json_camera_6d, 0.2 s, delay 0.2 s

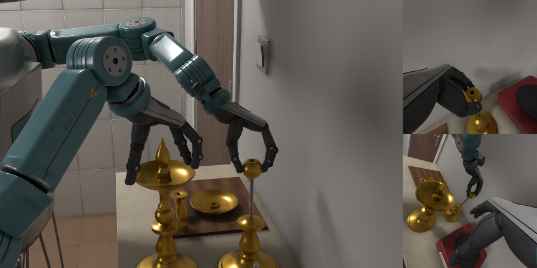R -65 57 797, 0 94 35, 79 -22 57, 96, tips 15 -12 123, 21 106 124, 4 106 125. L 102 64 970, 6 99 -15, -100 4 -8, 33, tips 15 -22 124, 21 -70 125, 4 -70 125. Base. Camera 648, 0 -94 -35
{"right": {"position": [-0.065, 0.057, 0.797], "rotation": [-0.609, -0.278, 0.743, 0.793, -0.216, 0.570], "gripper": 0.096, "thumb": [0.015, -0.012, 0.123], "index": [0.021, 0.106, 0.124], "middle": [0.004, 0.106, 0.125]}, "left": {"position": [0.102, 0.064, 0.970], "rotation": [0.076, -0.156, -0.985, -0.996, 0.043, -0.084], "gripper": 0.033, "thumb": [0.015, -0.022, 0.124], "index": [0.021, -0.070, 0.125], "middle": [0.004, -0.070, 0.125]}, "base": [0.000, 0.000, 0.000]}

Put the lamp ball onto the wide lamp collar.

{"right": {"position": [-0.066, 0.057, 0.797], "rotation": [-0.609, -0.278, 0.743, 0.793, -0.216, 0.569], "gripper": 0.096, "thumb": [0.015, -0.012, 0.123], "index": [0.021, 0.106, 0.124], "middle": [0.004, 0.106, 0.125]}, "left": {"position": [0.102, 0.097, 0.982], "rotation": [0.076, -0.157, -0.985, -0.996, 0.043, -0.083], "gripper": 0.019, "thumb": [0.018, -0.047, 0.117], "index": [0.020, -0.053, 0.120], "middle": [0.004, -0.061, 0.122]}, "base": [0.000, 0.000, 0.000]}
